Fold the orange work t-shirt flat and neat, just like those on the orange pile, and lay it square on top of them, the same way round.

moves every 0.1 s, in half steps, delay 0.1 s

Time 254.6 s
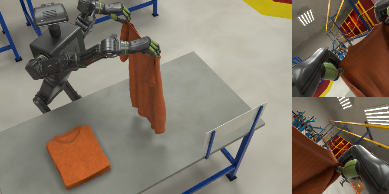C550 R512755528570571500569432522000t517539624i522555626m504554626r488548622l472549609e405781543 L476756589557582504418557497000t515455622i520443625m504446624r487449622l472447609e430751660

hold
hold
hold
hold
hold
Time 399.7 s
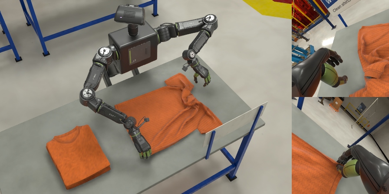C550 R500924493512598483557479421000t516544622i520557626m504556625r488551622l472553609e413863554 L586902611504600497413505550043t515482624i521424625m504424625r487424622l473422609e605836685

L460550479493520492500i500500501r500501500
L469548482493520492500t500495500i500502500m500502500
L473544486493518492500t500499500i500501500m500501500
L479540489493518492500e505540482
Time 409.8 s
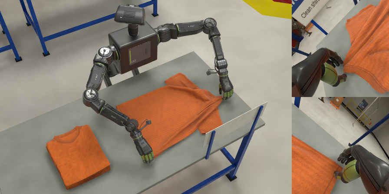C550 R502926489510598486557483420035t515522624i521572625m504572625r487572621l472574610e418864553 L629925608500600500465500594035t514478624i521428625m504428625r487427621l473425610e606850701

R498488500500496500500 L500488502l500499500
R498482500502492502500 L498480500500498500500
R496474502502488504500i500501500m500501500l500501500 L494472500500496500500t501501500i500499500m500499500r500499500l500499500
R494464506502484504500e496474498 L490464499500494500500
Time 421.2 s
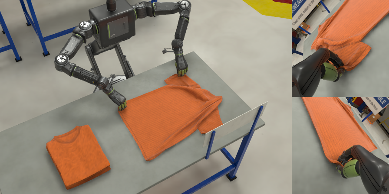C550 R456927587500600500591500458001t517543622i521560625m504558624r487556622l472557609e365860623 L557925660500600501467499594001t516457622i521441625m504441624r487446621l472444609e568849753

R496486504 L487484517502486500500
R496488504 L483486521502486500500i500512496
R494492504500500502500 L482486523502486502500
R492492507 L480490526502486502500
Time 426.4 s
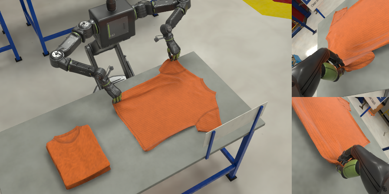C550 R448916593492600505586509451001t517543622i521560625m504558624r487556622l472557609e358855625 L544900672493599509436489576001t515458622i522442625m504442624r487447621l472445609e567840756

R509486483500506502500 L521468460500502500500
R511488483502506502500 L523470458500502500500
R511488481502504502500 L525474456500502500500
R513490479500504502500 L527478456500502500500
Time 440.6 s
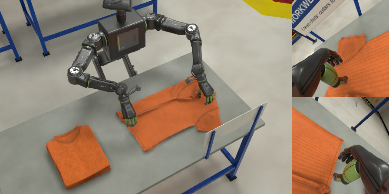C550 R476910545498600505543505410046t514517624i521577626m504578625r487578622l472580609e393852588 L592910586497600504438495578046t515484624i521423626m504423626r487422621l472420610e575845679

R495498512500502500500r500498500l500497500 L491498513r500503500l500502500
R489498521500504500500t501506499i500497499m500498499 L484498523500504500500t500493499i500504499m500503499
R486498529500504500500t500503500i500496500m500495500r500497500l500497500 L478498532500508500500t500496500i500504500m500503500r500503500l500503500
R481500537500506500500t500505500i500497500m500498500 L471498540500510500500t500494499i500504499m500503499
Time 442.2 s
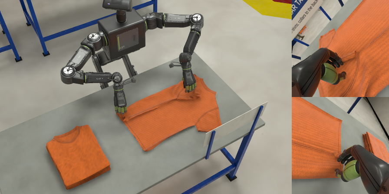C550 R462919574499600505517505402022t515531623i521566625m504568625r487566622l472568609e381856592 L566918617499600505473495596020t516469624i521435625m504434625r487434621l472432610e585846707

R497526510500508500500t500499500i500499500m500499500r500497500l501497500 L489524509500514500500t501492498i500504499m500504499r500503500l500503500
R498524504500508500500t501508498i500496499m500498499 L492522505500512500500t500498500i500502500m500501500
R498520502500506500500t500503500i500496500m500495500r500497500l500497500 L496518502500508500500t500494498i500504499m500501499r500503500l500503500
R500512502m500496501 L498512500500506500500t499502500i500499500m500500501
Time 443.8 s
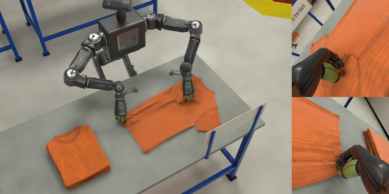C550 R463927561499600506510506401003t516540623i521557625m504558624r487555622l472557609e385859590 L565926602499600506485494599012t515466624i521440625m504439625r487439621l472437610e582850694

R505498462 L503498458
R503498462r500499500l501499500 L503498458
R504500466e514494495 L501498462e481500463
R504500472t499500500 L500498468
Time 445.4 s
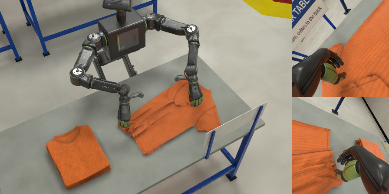C550 R471911541500600505498505400022t515529624i521565625m504565625r487566622l472568609e396854587 L574911582498600505469495595022t515471624i521435625m504434625r487434621l472433610e574846678

R502492500
hold
hold
R498498504r500499500e504490500 L499498508r500501500
Re500494500 L499498514500498500500
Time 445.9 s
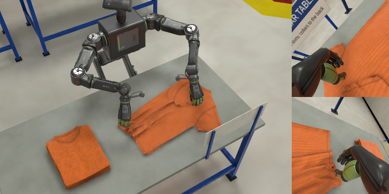C550 R471910541500600506498506400022t515528624i521565625m504565625r487566622l472568609e398853586 L575910582498600505469495595022t515471624i521435625m504434625r487434621l472433610e574845677

R497496508500498500500 L498496524
R495498510500496500500t500501500l500499500 L498494532500498500500t500499500
R495498510500496500500t500506499i500497500m500499500 L497494542500496500500i500501500m500501500
R493498513500494500500t501500500i500501500m500501500r500499500 L496494552500494500500i500499500r500501500l500501500
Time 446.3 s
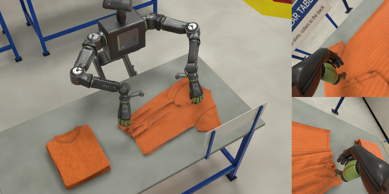C550 R471910542500600506499506400022t515528624i521565625m504565625r487565622l472568609e397852587 L574910586498600505467495594022t515471624i521435625m504434625r487435621l472433610e576844681

R491500515500492500500t500504499i500498499m500499500 L496494562500494500500t501495499i500502500m500502500
R491500517500492500500t500498500i500499500 L495496573500494500500t500499500i500501500m500501500
R491500519500490500500i500499500 L494498581500492500500t500501500
R491502519498488500500i500502500m500501500l500499500 L494498585502490500500t500501500e519492567
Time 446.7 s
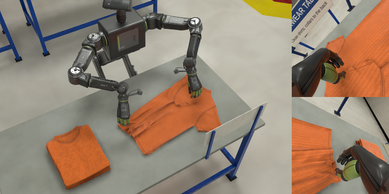C550 R469910545500600506505506400018t515531624i521564625m504565625r487565622l472567609e392852588 L573909601498600504462495592018t515469624i521436625m504436625r487435621l472433610e583841697

R491504517500488500500t500504500i500499500m500499500 L494500583502490500500t500501500i500501500e515492563
R489506515500488500500t500499500i500501500m500501500r500499500 L494504581502490500500i500499500r500501500l501501500
R491506515500488500500t500505499i500497500m500498500 L493506575500492500500t500496499i500502500m500501500
R491508515500490500500t500498500i500501500m500501500 L493508571500492500500t500501500i500499500m500501500
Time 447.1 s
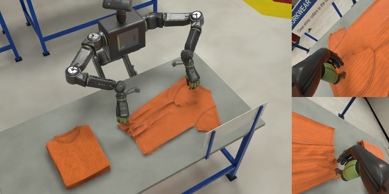C550 R467912548499600505514505401018t515532624i521564625m504564625r487564622l472566609e389853589 L572909617498600504456495590019t515470624i521436625m504436625r487436621l472434610e585841708

R493510513500490500500t500506499i500497500m500498500 L493510567502490500500t500496499i500502499
R493512513500488500500t500497501i500501500m500501500l500499500 L492512563502490502500t500502501i500499500
R493514511500488500500t500503499i500498499m500498499 L494514559500492502500t500497500i500502500m500501500
R495516510500488500500t500497501i500501500m500501500r500499500l500499500 L496518552500492500500t500501501i500501501r500501500l500501500
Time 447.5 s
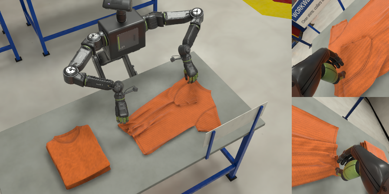C550 R465915551499600505523505403016t515533624i521563625m504564625r487564622l472566609e385854590 L570912634497600504449495586016t515468624i521437625m504437625r487436621l473434610e586845724

R495518508500488498500t500503499i500498500m500499500 L495522546502490500500t500495499i500501500m500502500
R494520506500490498500t501510497i500495499m500497499 L495522540502490500500t500501500m500501500
R496522506500490500500t502518494i500490497m500495498 L495524536500490500500m500499500
R496524506500488500500t500496502i500501501m500499501r500499500l501499500 L494526532500492500500t500502500i500499500m500500499r500501500l500501500
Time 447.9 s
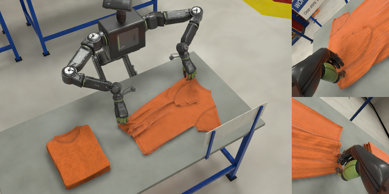C550 R464919552499600505531505405010t515536623i521560625m504563625r487563622l472565609e383856591 L569917643497600504443495582012t515466624i521438625m504439625r487437621l473435610e586847730

R496522504500490500500t499494502i500503501m500501501 L496528524500492500500t500501500i500501500m500501500
R496522502500492500500t499489503i500505501m500503501l500499500e500500500 L497526516500492500500t500501500i500499500m500499500
R498520502500492500500i500502501m500500501 L497522512500494500500t500496499i500501500m500501500e500504496
R500516502500492500500i500501501 L499520510500494500500t500501500i500499500m500499500r500501500l500501500e502496496
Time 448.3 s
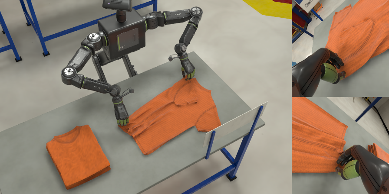C550 R464924553498600505538506408010t515536623i521560625m504562625r487562622l473564609e382857591 L569923648497600504438495579015t515468624i521438625m504439625r487438621l473436610e586850732

R498514502t500499501m500499500 L498514504500496500500t501494498i500503499m500502499r500505500l500505500e501500492
R498512502500496498500r500497500l500497500 L498512502t501487496i500507498m500504499
R498508502t500505499i500497499m500498499r500494500l500493500 L498510502500498500500t502482493i499509497m500505498
R498504502500498500500t501510497i500494498m500497499r500494500 L500504502500498500500t501487495
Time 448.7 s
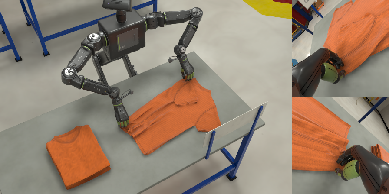C550 R464928553498600505542505410013t515533624i521561625m504561625r487561622l472563609e382858591 L568927649496600504436495577006t516461622i521441624m504440624r487442621l473440610e586851731

Rm500497499 L500502502t501493498i500504499m500502500
Rt500504499i500497499 Lt501496499
Rt500500501i500499500 Lt499513505i501496502m500496502r500496500l500496500
Rt500498501m500500501r500499500 Li500495503m500495503
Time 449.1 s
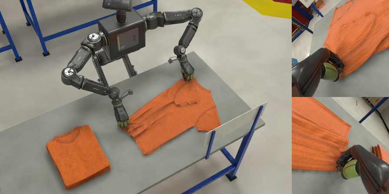C550 R464928553498600505543505410002t516540622i521557624m504558624r487555622l472557609e382858591 L569928649496600504435495576000t516453620i521444623m504444623r487443621l473441610e586851731

Ri500500501l500499500 Lt499511504i500494503m500494503
Rt500498501r500498500l500498500 Lt500506501i500494502
Rt500498500 L500504500t500504501i500493502m500495502
R500504502t500498500m500499500 Lt500504501
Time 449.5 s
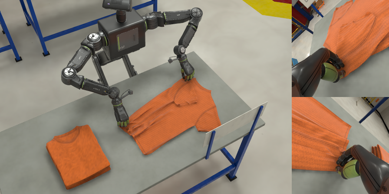C550 R464928553498600505543505410005t515538624i521557625m504558625r487554622l472556609e382858591 L568927649497600504435495576009t515466624i521442625m504441625r487439621l473437610e586851731

Rt500499500r500499500 Li500493502m500495502
R500498500500500500500 L500500500
Lt500501500i501493501m499495501
Li501493501
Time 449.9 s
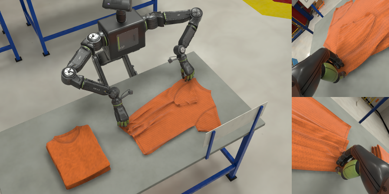C550 R464928553499600505543505410006t515537624i521557625m504558625r487553622l472555609e382858591 L568927649497600504435495576014t515468625i521440626m504439626r487439621l473437610e586851731

Lt500499500
hold
Li500496500m500498501
Lm500499501
Rt500499500 Li500497501
Lm500499501
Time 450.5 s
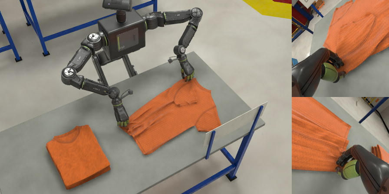C550 R464928553499600505543505410006t515536624i521557625m504557625r487553622l472555609e382858591 L568927649497600504435495576015t515468625i521437625m504438625r487439621l473437610e586851731

R498500502 L500500502500502500500i501498501m500499501
R498500504500502500500 Li501498501m500500501
Li500499501
R498500506500502500500 L502500502500502500500
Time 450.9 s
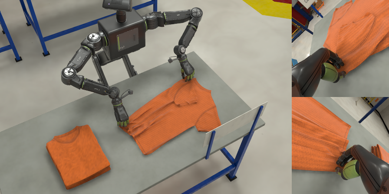C550 R464928553499600505542505410007t515536624i521557625m504557625r487553622l472555609e382858592 L568927649497600504436495577014t515468625i521438626m504439626r487439621l473437610e586851731

R497500508500504500500 L502500502500504500500i500499500
R497500510 L502500504
R497500512500504500500 L504500506500502500500m501500500
R495498516 L504498506500504500500i500499500
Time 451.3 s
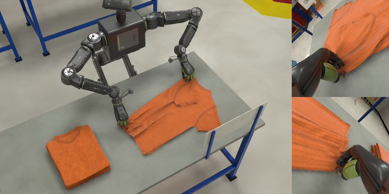C550 R463928555499600504540505408007t515536624i521557625m504557625r487553622l472555609e381859592 L569927649497600504438495578014t515468625i521439626m504439626r487439621l473437610e586851733

R493498519500504500500 L504498506500504500500
R493500519 L506498504500504500500
R493500521502504500500 L506498504500504500500m499500500
R492500523 L506498506500504500500i500501500
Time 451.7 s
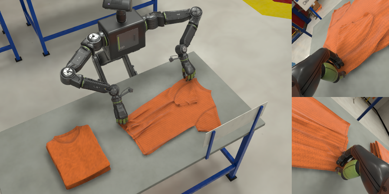C550 R462928558499600505538505408007t515536624i521557625m504557625r487553622l472555609e380859592 L570927650497600504440495580014t515468625i521438626m505439626r487439621l473437610e586851734

R492500525500504500500 L509498507m499500499
R492500527 L509498507500504500500
R490500531500504502500 L510498505e499510516
R490500531 L510498505500504500500
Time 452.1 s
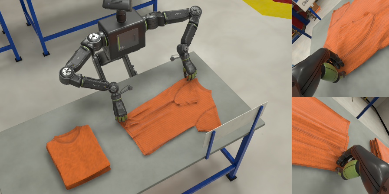C550 R460928564499600505535505406007t515536624i521558625m504557625r487553622l472555609e378859593 L573927651497600504443495582013t515468625i521439626m504439625r487439621l473437610e585852738

R490500533500504500500 L511498507
R488500533 L511498507500504500500
R488500533502502500500 L511498509
R490500531502504500500 L511498507500502498500
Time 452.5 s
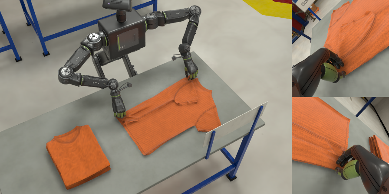C550 R458928571499600505533505406007t515536624i521558625m504557625r487553622l472555609e375860595 L575927652497600504445495583013t515468625i521439626m504439625r487439621l473437610e584853741

R490500529 L510498505i499500500
R492500525 L508498505500502500500
R493500519500502500500 L506498506
R495500514 L504498504500502500500
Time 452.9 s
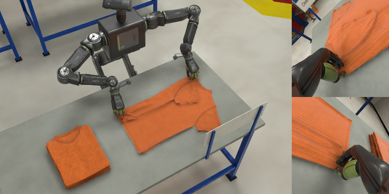C550 R457928576499600505531505405007t515536624i521558625m504557625r487553622l472555609e374860595 L577927653497600504446495584013t515468625i520439625m504439625r487439621l473437610e584853742

R497500510
R496500506 L500498502i501500500
hold
hold
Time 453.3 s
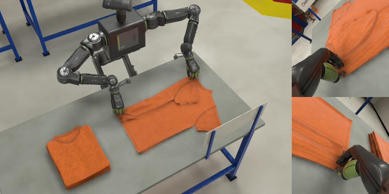C550 R456928578500600505530505405007t515536624i521558625m504557625r487553622l472555609e374860596 L578927654497600504446495584013t515468625i521440625m504439625r487439621l473437610e583853743

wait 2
R498500500 L502498500
R496500500 L504498500500502500500
R494498500e498490500 L506498500
R492498499e498494502 L506498500
Re498500502 L506496500500502500500
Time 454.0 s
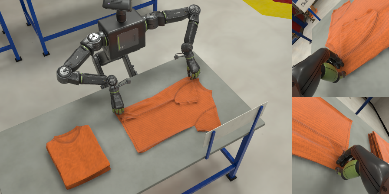C550 R456928578499600505530505405007t515536624i521558625m504557625r487553622l472555609e373860596 L579927654497600505447495585013t515468625i521440625m504439625r487439621l473437610e583853743

R496500498 L504496500
R496498500
R496498500 L500498500
hold
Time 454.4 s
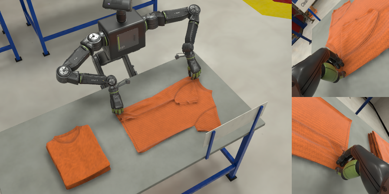C550 R455928577499600505530505405007t515536624i521557625m504557625r487553622l472555609e372859596 L580926653497600505448494585013t515468625i521440625m504439625r487439621l473437610e583853744

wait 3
R498500500
hold
hold
R498498500 L498494502t500501500i500499500m500499501r500498500l500498500
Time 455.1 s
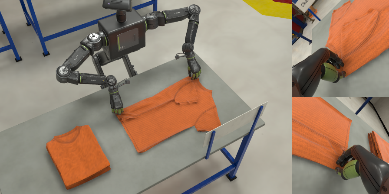C550 R455928577499600505530505405007t515536624i521557625m504557625r487553622l472555609e372859596 L580927653497600505448495585013t515468625i521440625m504439625r487439621l473437610e583853744

R498494500500502500500t500499500i500502500m500502500r500503500l500502500 L500492500t500502500i500497500m500498501r500497500l500497500
R498486500t500496501i500504501m500504501r500507500l500507500 L500486500
R500480500500502500500t500494501i500507501m500507501r500511500l500510500 L498482500498498498500t500502500i500497500m500497500r500497500l500497500
R500474500498504500500i500505500r500509500 L498476498
